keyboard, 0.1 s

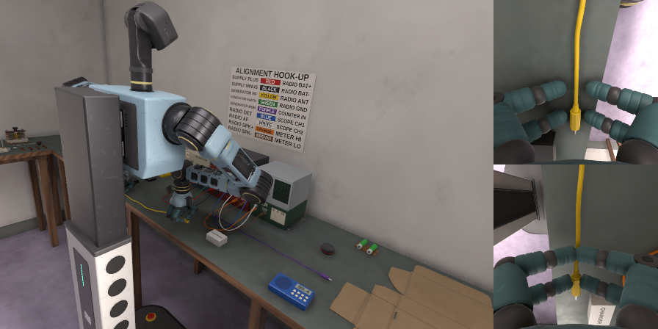R -204 583 925, 0 100 -1, 60 1 80, 0, tips 19 -5 107, 19 7 107, -19 11 107, -19 -11 107. L -567 632 1201, 0 100 0, -57 0 -82, 18, tips 19 17 108, 19 -17 108, -19 -17 108, -19 17 108. Base. Camera 1403, 3 32 95, 100 -10 0

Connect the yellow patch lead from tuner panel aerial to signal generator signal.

-
